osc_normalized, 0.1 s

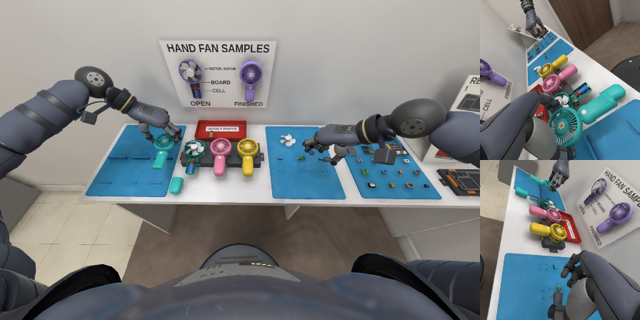R 400 -250 124, 0 0 -100, 61 79 0, 15, tips 18 26 106, 17 68 108, 6 43 74, -10 40 66, -21 39 60. L 503 244 109, 0 1 -100, 4 100 1, 67, tips 15 -7 125, 23 -89 125, 6 -89 125, -10 -42 56, -22 -41 51. Base. Head -2 55. Camera 122 -3 522, 57 -2 -82, -4 -100 0

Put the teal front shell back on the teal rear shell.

[0.000, 0.000, 0.000, 0.000, 0.000, 0.000, 0.69, 0.000, 0.000, 0.000, 0.000, 0.000, 0.000, 0.000, 0.000, 0.000, 0.000, 0.000, 0.000, 0.000, 0.000, 0.000, 0.014, -0.143, -0.004, 0.000, 0.000, 0.000, -0.09, 0.000, 0.000, 0.000, 0.000, 0.000, 0.000, 0.000, 0.000, 0.000, 0.000, 0.000, 0.000, 0.000, 0.000, 0.000, 0.000, 0.000, 0.000, 0.000, 0.000]
